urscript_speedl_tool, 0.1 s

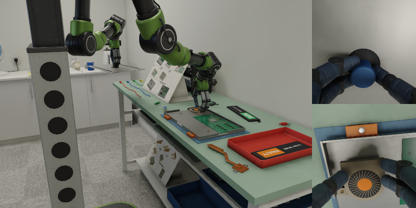R 214 384 1196, 0 100 0, 39 0 -92, 39, tips 0 -28 145, 12 28 147, -12 28 147. L -241 210 1483, 0 100 0, -47 0 88, 12, tips 0 16 144, 12 -14 146, -12 -12 145. Base. Camera 423, 0 30 96, 100 1 0

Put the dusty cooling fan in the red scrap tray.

speedl(in_tool([-0.002, 0.000, -0.007, 0.00, 0.00, 0.00]), a=5) # right
rq_move(206) # right
set_thumb([0.000, 0.000, 0.000]) # right
set_index([0.000, 0.000, 0.000]) # right
set_middle([0.000, 0.000, 0.000]) # right
speedl(in_tool([0.000, 0.000, 0.000, 0.00, 0.00, 0.00]), a=5) # left
rq_move(255) # left
set_thumb([0.000, 0.000, 0.000]) # left
set_index([0.000, 0.000, 0.000]) # left
set_middle([0.000, 0.000, 0.000]) # left
set_base([0.000, 0.000, 0.00])
